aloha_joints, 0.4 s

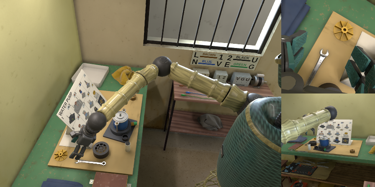R joints 100 17 75 86 74 57 54, 908 127 131, 50 20 -84, 38 -92 0, 84. Torso joints 628. Base. Camera 474 679 1065, 16 -75 -65, -97 -24 5
[1.745, 0.294, 1.305, 1.493, 1.299, 0.995, 0.947, 0.75, 0.628, 0.000, 0.000, 0.000]

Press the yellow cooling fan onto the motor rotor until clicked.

[1.668, 0.199, 1.262, 1.301, 1.057, 0.881, 1.132, 0.75, 0.628, 0.000, 0.000, 0.000]
